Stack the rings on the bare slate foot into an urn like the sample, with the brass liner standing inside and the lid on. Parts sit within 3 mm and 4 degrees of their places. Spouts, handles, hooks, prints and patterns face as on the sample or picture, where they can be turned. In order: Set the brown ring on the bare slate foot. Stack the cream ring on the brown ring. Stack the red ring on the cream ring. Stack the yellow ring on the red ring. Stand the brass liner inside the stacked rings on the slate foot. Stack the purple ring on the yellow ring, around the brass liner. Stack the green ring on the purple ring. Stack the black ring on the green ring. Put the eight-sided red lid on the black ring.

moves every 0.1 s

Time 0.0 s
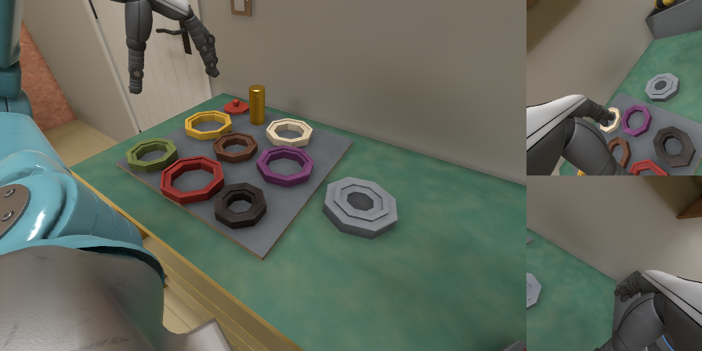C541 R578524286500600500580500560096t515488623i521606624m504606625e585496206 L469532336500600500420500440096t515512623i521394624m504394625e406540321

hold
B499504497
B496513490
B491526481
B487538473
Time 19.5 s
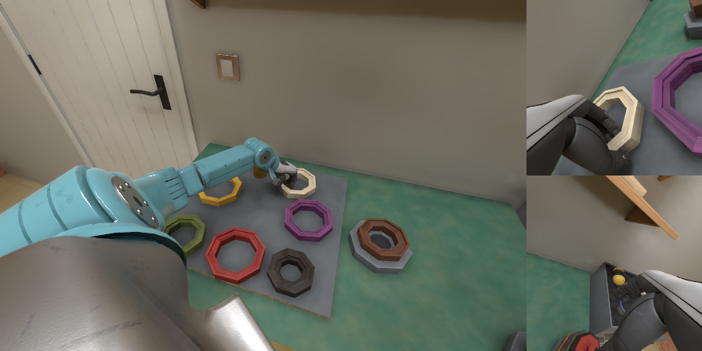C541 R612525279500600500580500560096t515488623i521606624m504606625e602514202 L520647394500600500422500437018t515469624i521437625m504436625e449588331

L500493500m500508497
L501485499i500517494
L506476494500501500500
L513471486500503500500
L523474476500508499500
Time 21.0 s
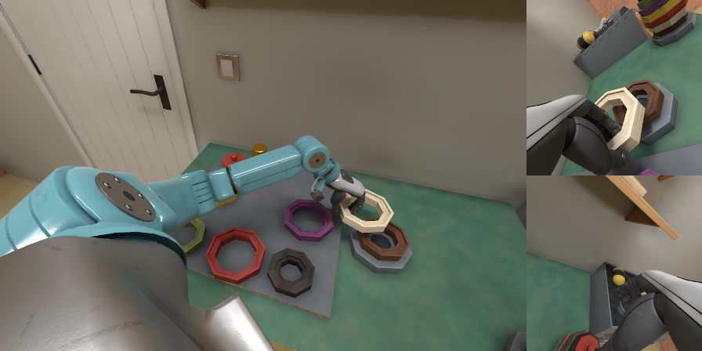C541 R612525279500600500580500560096t515488623i521606624m504606625e603514202 L559629353506600499400506496017t515468624i521437626m504436625e466590331

L530501469501509498500
L522504477500505499500
L514504485
L507503493
hold
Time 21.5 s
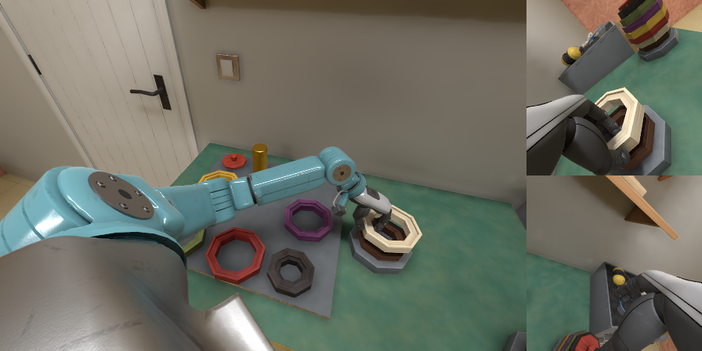C541 R612525279500600500580500560096t515488623i521606624m504606625e602514202 L570630342507600499400507505017t515468624i521437626m504436625e474592328

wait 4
L499500500
hold
hold
hold
L499504500
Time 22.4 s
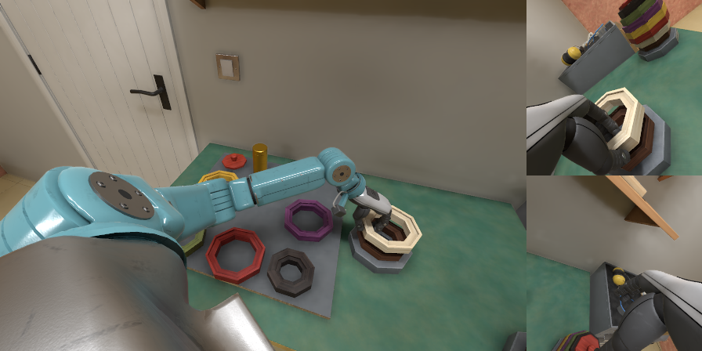C541 R612525279500600500580500560096t515488623i521606624m504606625e602514202 L570630342507600499400507505017t515468624i521437626m504436625e474592328

L498508500
L498510500
L499509500499500500500
L500508499
L500507499500500500500
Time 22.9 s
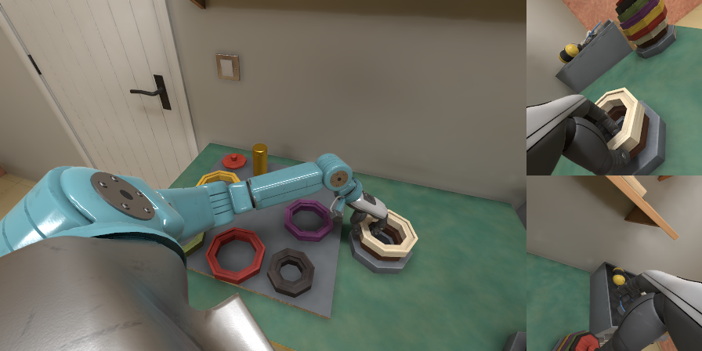C541 R612525279500600500580500560096t515488623i521606624m504606625e602514202 L569635342506600498400507505017t515468624i521437626m504436625e473594327

L500506500
L500505501
hold
L499503500
hold
hold
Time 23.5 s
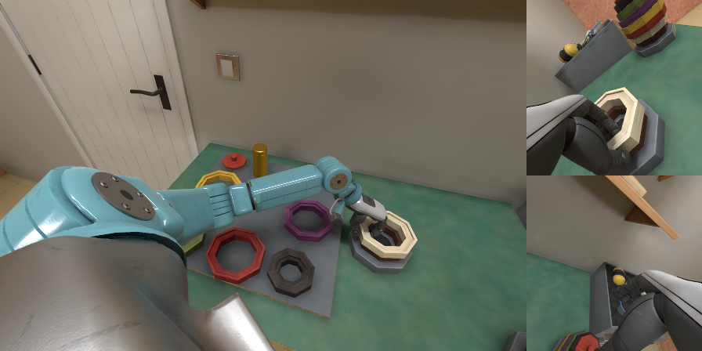C541 R612525279500600500580500560096t515488623i521606624m504606625e603514202 L569636342507600498400507505017t515468624i521437626m504436625e473594327

L499503500500500501500t502482494i500514496m500507498
L499502500t501494498i500505498m500502499
L499501500t500501500i500499500m500499500
L499500500t500501500m500499500
Lt500502500i500498500m500498500
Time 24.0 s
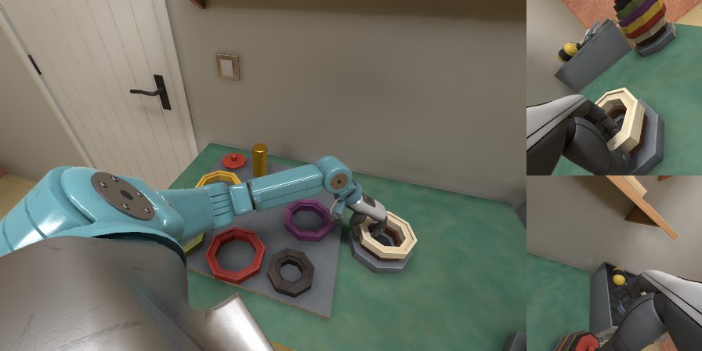C541 R612525279500600500580500560096t515488623i521606624m504606625e602514202 L569636342506600499400506505021t515470624i521435626m504434625e473594327

L500499500t500502500i500498500m500498500
L500493500t500506500i500495500m500495500
L499484500t500507500i500494500m500494500
L492475500500499500500m500496500
L482470500500498500500
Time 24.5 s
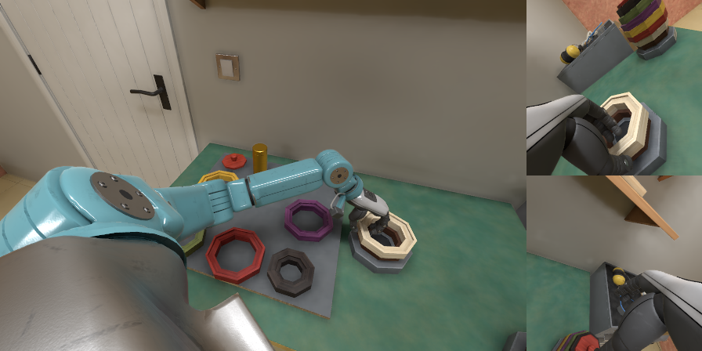C541 R612525279500600500580500560096t515488623i521606624m504606625e602514202 L568630342506600499400506504034t515477624i521428626m504428625e472592328

L466478500500494501500
L454491499499489502500
L448501499499487502500
L447506499500486502500
L447509499500486502500
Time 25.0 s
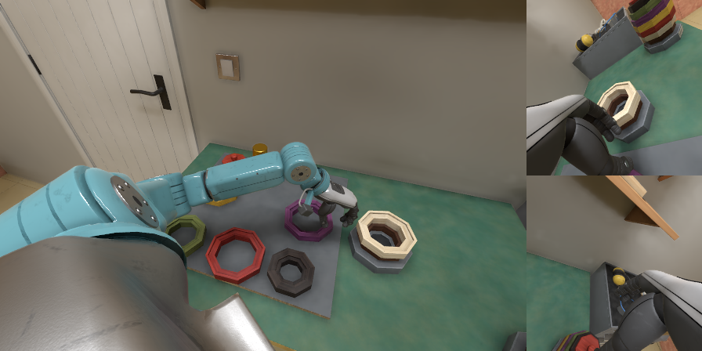C541 R612525279500600500580500560096t515488623i521606624m504606625e603514202 L545626342504600500401504486035t515478624i521428626m504428625e448589329

L448511499499486502500
L448511499499485502500
L448511499500485502500
L448512499500486503500e456480481
L448513499499487503500e460485475
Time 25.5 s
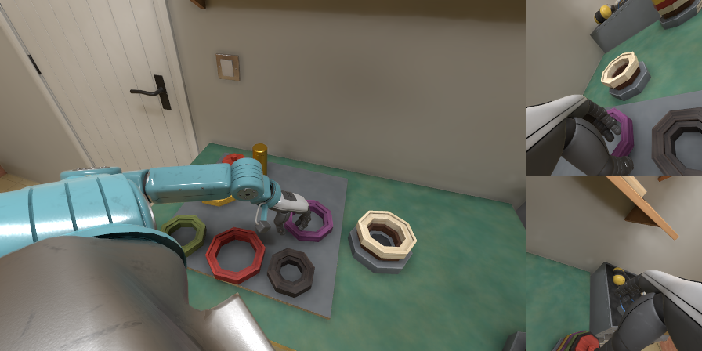C541 R612525279500600500580500560096t515488623i521606624m504606625e603514202 L517631341501600500408501460035t515478624i521428626m504428625e422579323

L451514499499489502500e464490471
L456515499500492502500e469492470
L467513499
L479509500
L490506500
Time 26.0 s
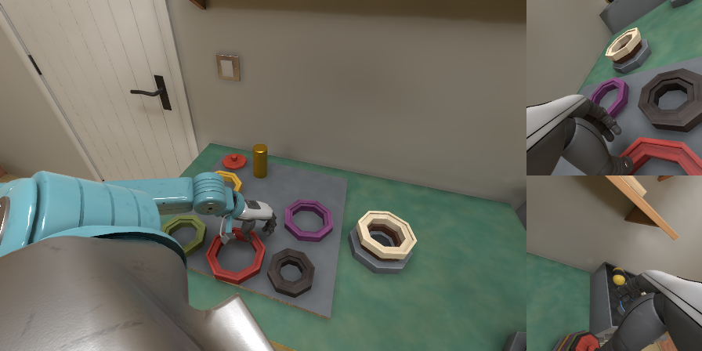C541 R612525279500600500580500560096t515488623i521606624m504606625e603514202 L498637341500600500414499450035t515478624i521428626m504428625e408575310

hold
hold
hold
L500504500500499500500
L501510499
L501515499500500499500
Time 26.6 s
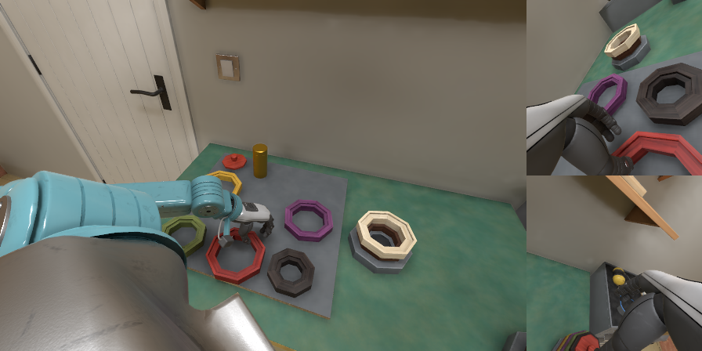C541 R612525279500600500580500560096t515488623i521606624m504606625e603514202 L497640341499600499414499449035t515478624i521428626m504428625e408576309

L501517500
L500516500
L500513500
L500507500
hold
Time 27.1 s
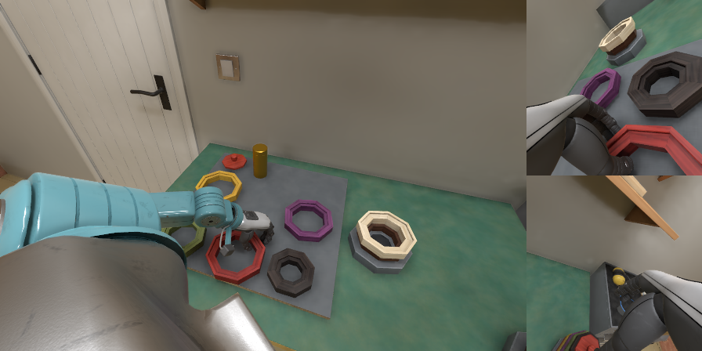C541 R612525279500600500580500560096t515488623i521606624m504606625e603514202 L497647341500600500414500449035t515478624i521428626m504428625e409579308

hold
Lt500497500i500504500m500503500
Lt500492500i500510500m500509500
Lt500488500i500513500m500512500
Lt501496499i500503499m500502499
Lt501490497i500506497m500502498
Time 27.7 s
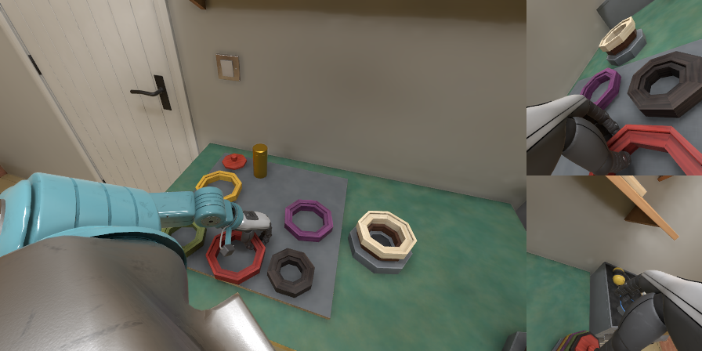C541 R612525279500600500580500560096t515488623i521606624m504606625e603514202 L497647341500600500414500449019t515471625i521437626m504437626e409579308

Lt502481493i499512495m500504497
L500499500t502477492i499515494m501507497
L500492500i499515495
L501483500m500507498
L508472501m500507498
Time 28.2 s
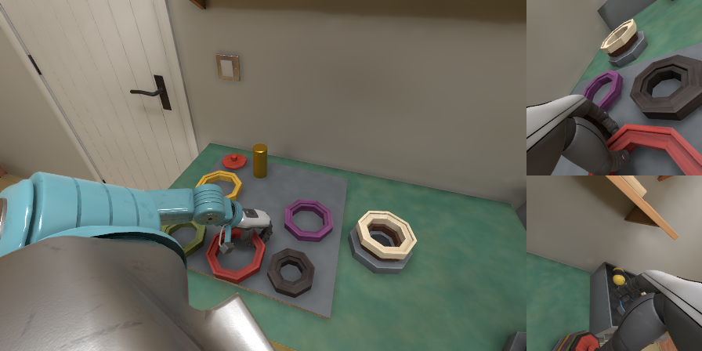C541 R612525279500600500580500560096t515488623i521606624m504606625e603514202 L497644341500600500414500449017t515469624i521438625m504437624e409578308

L517464502500499500500
L533467504500498501500
L545476505500497501500
L550484507500497501500
L550490507499497501500
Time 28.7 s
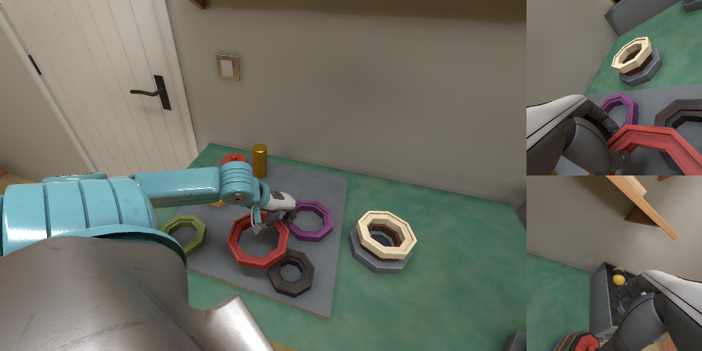C541 R612525279500600500580500560096t515488623i521606624m504606625e602514202 L515630343499600500416499446017t515469624i521438625m504437624e422581321

L552492507499496501500
L555492507499496500500
L557492507500496500500
L557492507500497500500
L556492506500497501500
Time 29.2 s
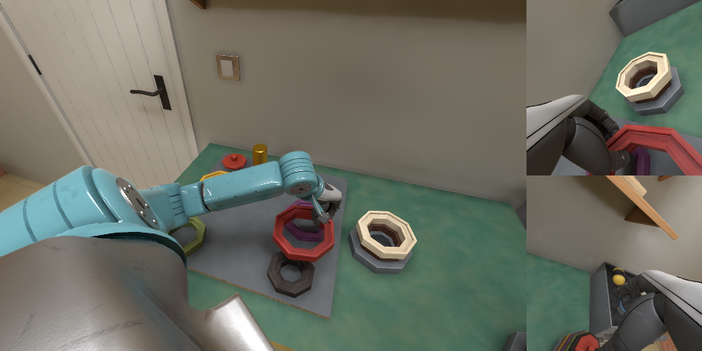C541 R612525279500600500580500560096t515488623i521606624m504606625e602514202 L543627346497600498420497440017t515469624i521438625m504437624e454594326

L556492507500496501500
L556493507500496500500
L556493507499496500500
L555494507499496500500
L555495507500496500500
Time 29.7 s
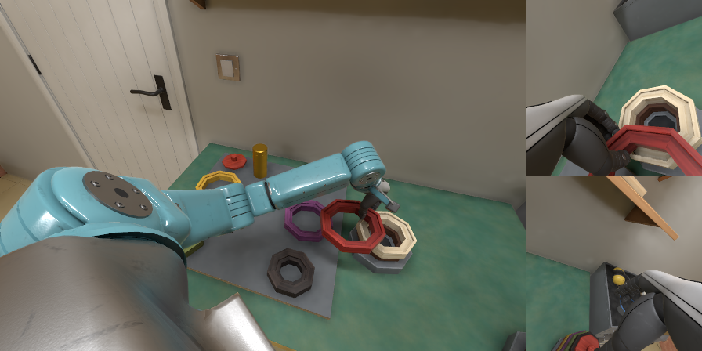C541 R612525279500600500580500560096t515488623i521606624m504606625e603514202 L572623350495600496424494435017t515469624i521438625m504437624e486593325

L553498506500497500500
L549501506500498500500
L538504505
L525505504
L512504503
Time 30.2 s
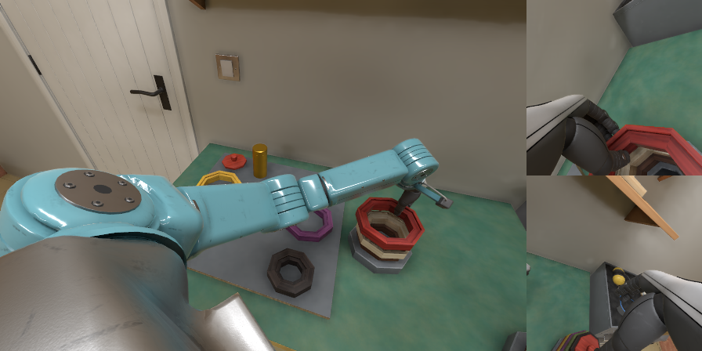C541 R612525279500600500580500560096t515488623i521606624m504606625e602514202 L594624352494600496426493433017t515469624i521438625m504437624e509583319

hold
hold
L500500500
hold
hold
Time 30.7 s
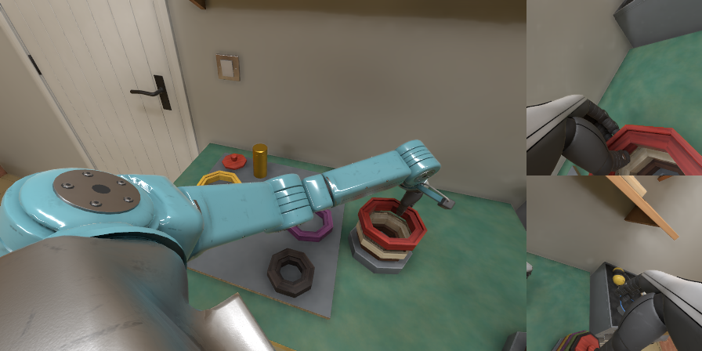C541 R612525279500600500580500560096t515488623i521606624m504606625e603514202 L596625353495600496426494433017t515469624i521438625m504437624e510582319

L500503499
L500507499499499500500
L500510499499498501500
L500509500
L500508500
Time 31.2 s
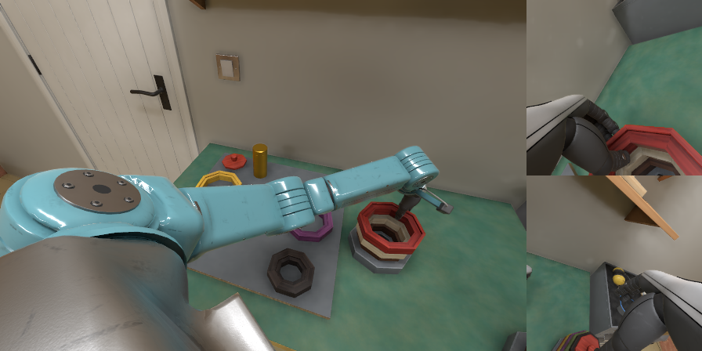C541 R612525279500600500580500560096t515488623i521606624m504606625e603514202 L596629352495600495428493431017t515469624i521438625m504437624e510583318

L499507500
L499506500
L500505500t503477492i500513496
L501504500
hold
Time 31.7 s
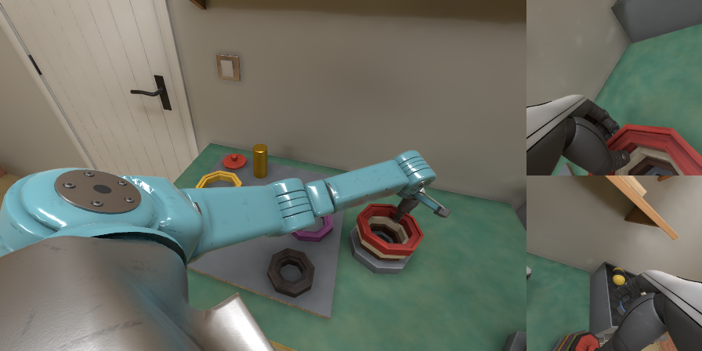C541 R612525279500600500580500560096t515488623i521606624m504606625e603514202 L596631352495600496428493431016t515469624i522438625m504437624e511583317

hold
L499502499t503480493i499511496
Lt501492498i499505499m500502499
L499501500t500501500i500499500m500499500
Lt500501500
Lt500501500i500498500m500498500
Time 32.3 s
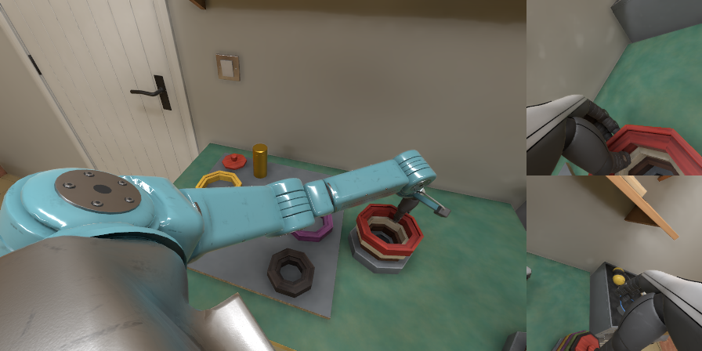C541 R612525279500600500580500560096t515488623i521606624m504606625e603514202 L596631352495600495428493431020t515471624i522437625m504436624e510583317

L500499500t500501500i500498500m500498500
L500493500t500504500i500495500m500495500
L499484500t500506500i500494500m500495500
L491474502m500496501
L481469504500499500500
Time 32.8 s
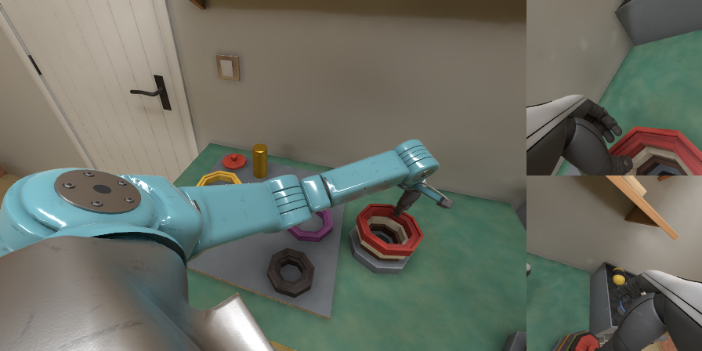C541 R612525279500600500580500560096t515488623i521606624m504606625e602514202 L593623353495600496428493431032t514477624i521430625m504430625e509583319

L466477508500498500500
L454489511500497500500
L447499512500495500500e452517516
L446503512500494500500t501500500e451515513
L446507512500493500500e451512509
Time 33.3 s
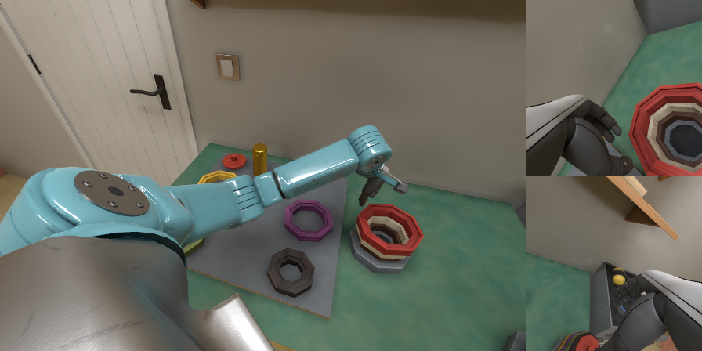C541 R612525279500600500580500560096t515488623i521606624m504606625e603514202 L568619358496600496434494425033t515477624i521430625m504429625e488590327

L446508512500493500500
L447508512500493500500
L447508513501493500500
L448508515501493500500
L449508517500493500500
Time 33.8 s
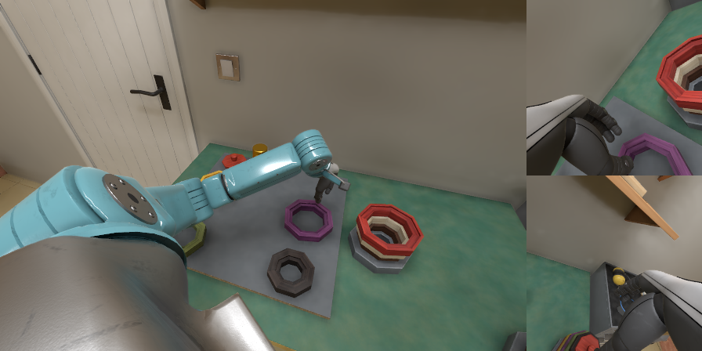C541 R612525279500600500580500560096t515488623i521606624m504606625e603514202 L540623366498600497444496418033t515477624i521430625m504429625e462593328

L449507520500493500500
L450508522500493500500
L451508524501493500500
L453508526501493500500
L454508528501493500500
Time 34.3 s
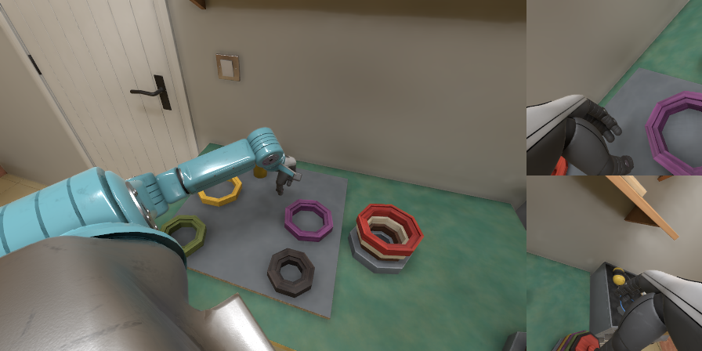C541 R612525279500600500580500560096t515488623i521606624m504606625e603514202 L515627378499600498455497411033t515477624i521430625m504429625e440588327

L455508530501493500500
L456508532501493500500
L457507533500493500500
L456507533501493500500
L456508532501493500500
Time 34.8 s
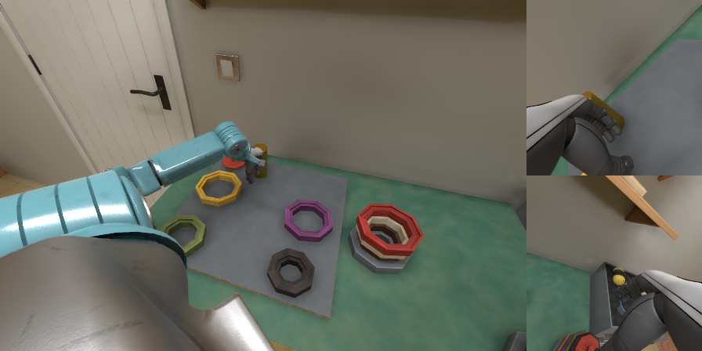C541 R612525279500600500580500560096t515488623i521606624m504606625e603514202 L491631395500600498466498406033t515477624i521430625m504429625e429583325

L457509532501493500500
L458509532501494500500
L459511530501496500500
L463511526
L472510519
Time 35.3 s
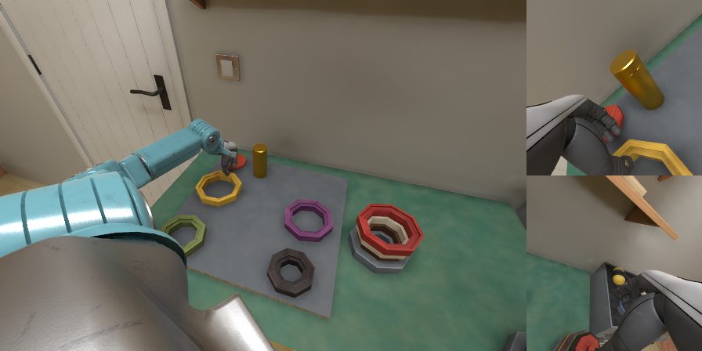C541 R612525279500600500580500560096t515488623i521606624m504606625e603514202 L470636410500600499473499404033t515477624i521430625m504429625e427580325

L482508512
L491505505500499500500
hold
hold
hold
hold
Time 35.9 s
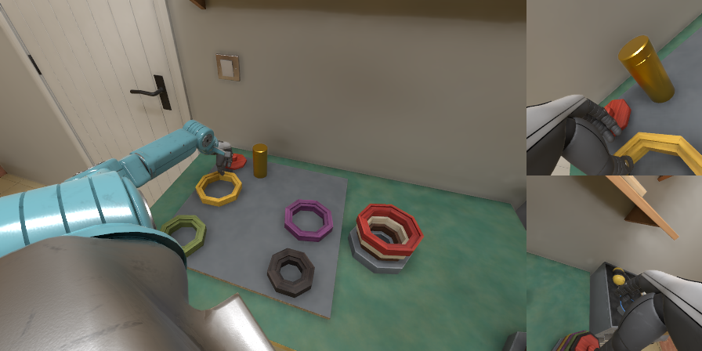C541 R612525279500600500580500560096t515488623i521606624m504606625e603514202 L467638413500600499474499404033t515477624i521430625m504429625e427579326

L501505500501500501500
L502510501
L502515501
L501517501
L500516500
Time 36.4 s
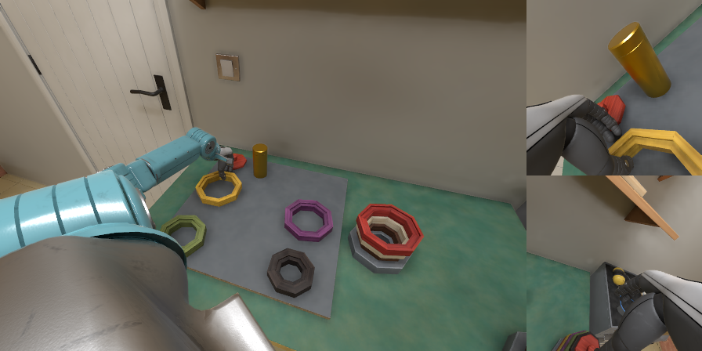C541 R612525279500600500580500560096t515488623i521606624m504606625e603514202 L468645413500600500474500404033t515477624i521430625m504429625e430582326

L500512500
L500506500
hold
hold
Lt500498500i500502500m500503500
L500501500t500493500i500507500m500509500
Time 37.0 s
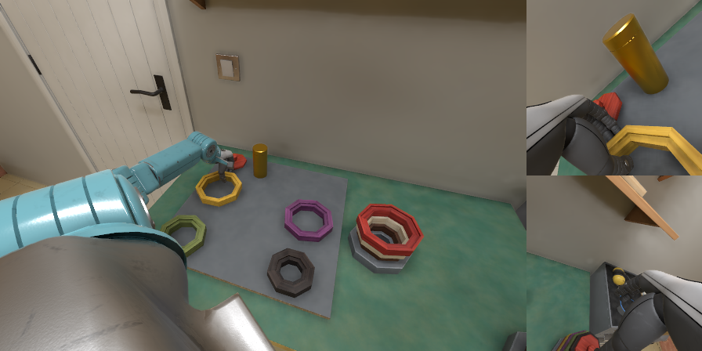C541 R612525279500600500580500560096t515488623i521606624m504606625e603514202 L468647413500600500474500404030t515476624i521431625m504431625e431583326

Lt500489500i500511500m500512500
L500500500t500490500i500510500m500506500
Lt500497500i500505500m500505500
Lt500498499m500503499
Lt501488496i499508497m500506497
Lt502478492i499513495m500508496
L500499500t503476491i499514494m500509496
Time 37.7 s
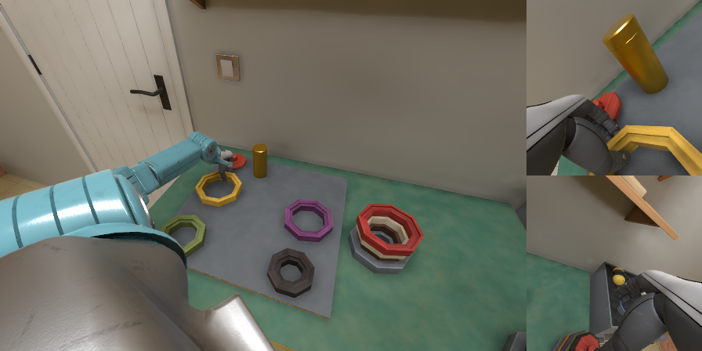C541 R612525279500600500580500560096t515488623i521606624m504606625e603514202 L468647413500600500474500404014t515469624i521440625m504440625e431583326

L500492500t503475491i499515494m501510496
L501483500
L504470498500501500500e488485503
L510461496t502475490m500508496e487481504
L523461489499502500500
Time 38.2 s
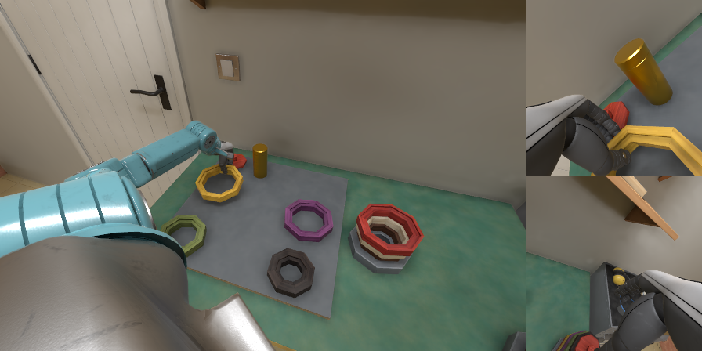C541 R612525279500600500580500560096t515488623i521606624m504606625e603514202 L470636412500600501473501404013t516469624i521441625m505441625e427578326

L536468483499503501500
L544477479499505501500
L548485478499507500500
L549491477498507500500
L550494477498507500500
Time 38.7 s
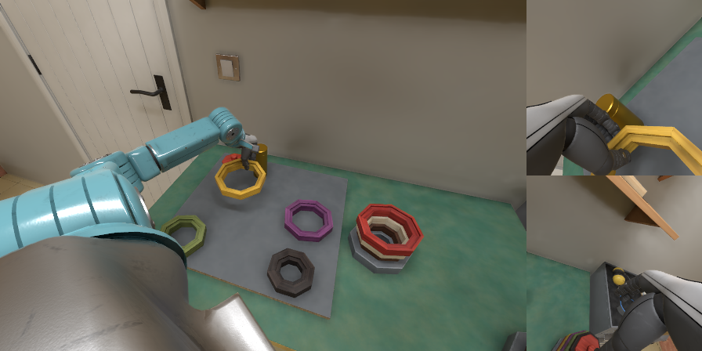C541 R612525279500600500580500560096t515488623i521606624m504606625e603514202 L492625402499600500464499407013t516469624i521441625m504441625e430577329

L550495477499507500500
L550495477499508500500
L550495477498508500500
L550494477498507500500
L550495477499507501500
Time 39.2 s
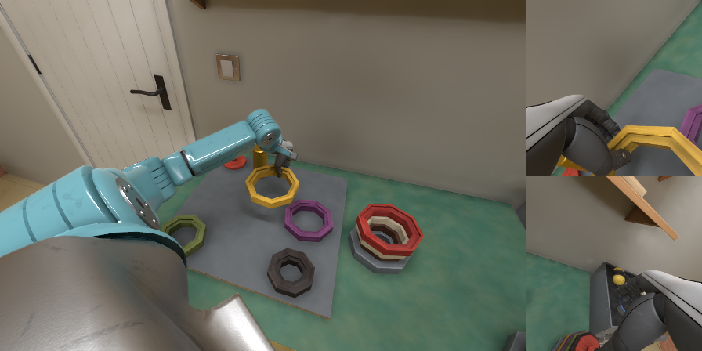C541 R612525279500600500580500560096t515488623i521606624m504606625e603514202 L518622389498600498452497412013t516469624i521441625m504441625e445583332

L550495476499508501500
L550495477498508500500
L549495477498507500500
L550495477499507500500
L550495477499507500500
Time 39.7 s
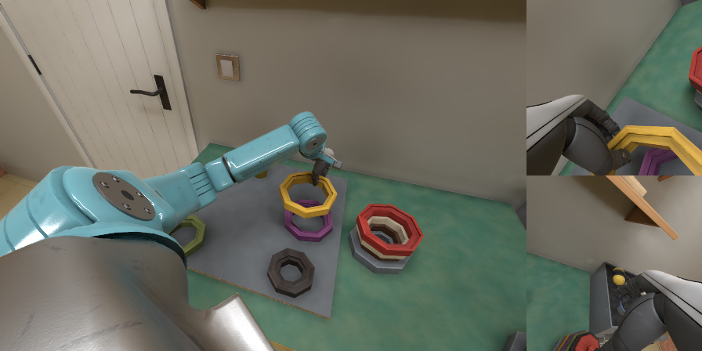C541 R612525279500600500580500560096t515488623i521606624m504606625e603514202 L545620377496600496441495420013t516469624i521441625m504441625e466587333

L550495477499507500500
L549495476499507500500t501474490m500507497
L550495476499507500500
L550495477499507500500
L550496477499507501500
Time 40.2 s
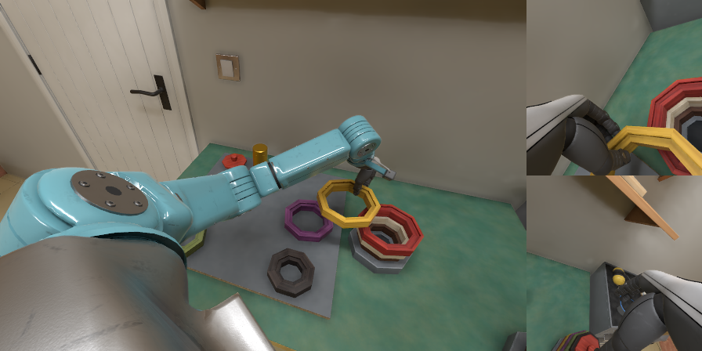C541 R612525279500600500580500560096t515488623i521606624m504606625e603514202 L571618365495600495431493428013t515469624i521441625m504441625e489586329

L549497477499506500500
L547499478500504500500
L542502480500502500500
L531504485
L520505490
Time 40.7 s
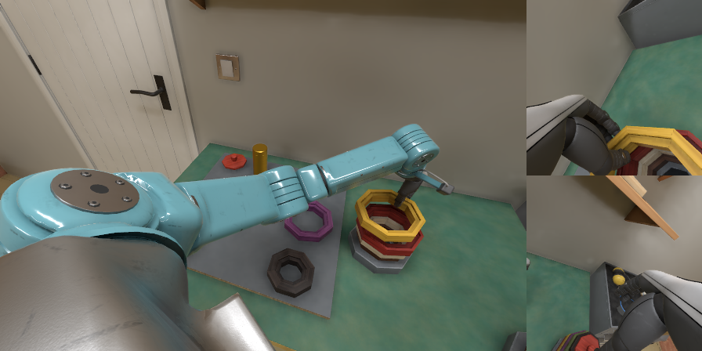C541 R612525279500600500580500560096t515488623i521606624m504606625e602514202 L594618354494600495426492433013t515469624i521441625m504441625e509580321

L509503496
L503501499
hold
hold
L500505499499501501500
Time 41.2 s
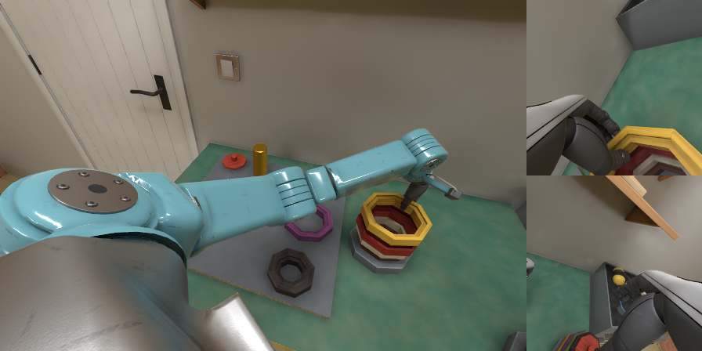C541 R612525279500600500580500560096t515488623i521606624m504606625e603514202 L596619353495600495427493433013t515469624i521441625m504441625e511579320

L499510499
L500511499499501501500
L500510500
L500508499
L500507499
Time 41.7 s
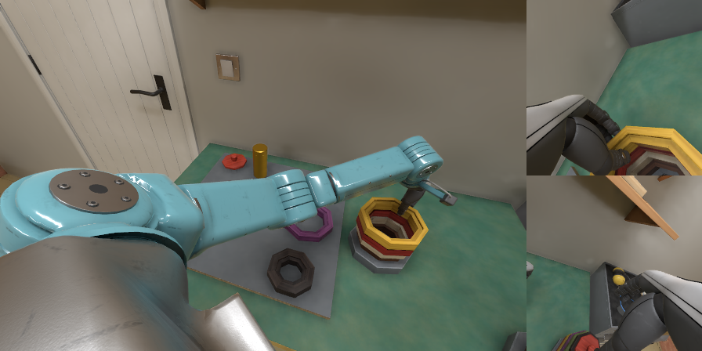C541 R612525279500600500580500560096t515488623i521606624m504606625e603514202 L596624352493600494426491434013t515469624i521441625m504441625e511580319

L500505500
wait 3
L499502500t500487496i500507498m501504499
L499501500t500499500i500501500m500501500
L499501500t500501500i500499500m500499500
L499501500t500501500i500498500m500498500
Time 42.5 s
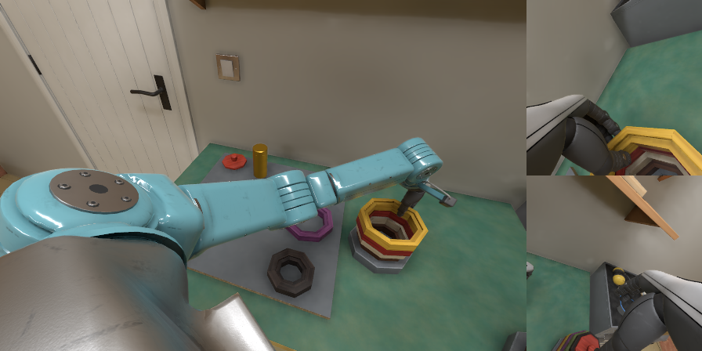C541 R612525279500600500580500560096t515488623i521606624m504606625e603514202 L596625352493600494426491434017t515471625i521440625m504440625e511580319

L499500500t500501500i500498500m500497500
L499499500t500502500i500497500m500497500
L500492500t500507500i500491500m500491500
L498484501t500512500i500486500m500486500
L489476508t500515500i500483500m500483500
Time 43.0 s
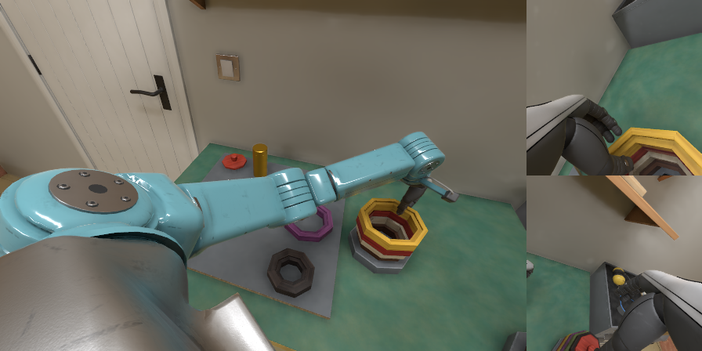C541 R612525279500600500580500560096t515488623i521606624m504606625e602514202 L595621353493600494426491434038t515480625i521427625m504427625e511580320

L477473516500499500500t500516500i500482500m500483500
L465480525500497500500e471503522
L457489529501495499500e464506522
L453495532501494499500
L453497532501493500500
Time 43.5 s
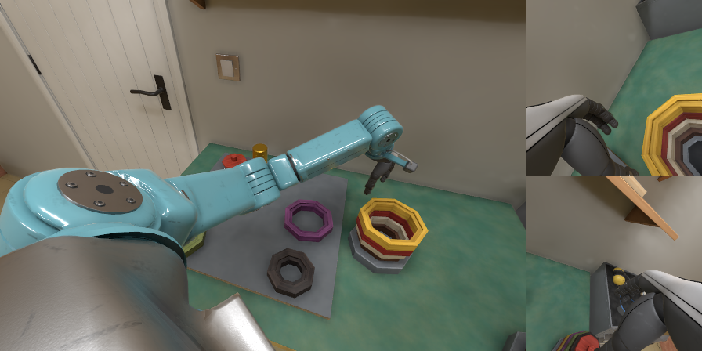C541 R612525279500600500580500560096t515488623i521606624m504606625e603514202 L575613367495600495431493428066t515494625i522413625m504413625e496582329

L453499532501492500500
L453499532501492500500
L452499532501493499500
L452499532501493499500
L453499532501493499500
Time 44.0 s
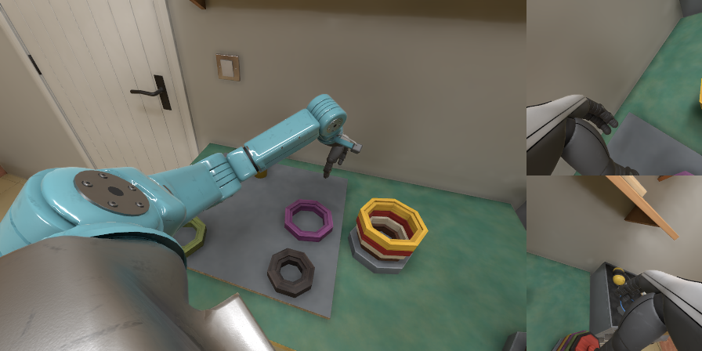C541 R612525279500600500580500560096t515488623i521606624m504606625e603514202 L550612384497600496441495419066t515494625i521412625m504413625e476583335

L454499533501492500500
L453498533501492500500
L452499532501492500500
L453499532502493499500
L453499532502493499500
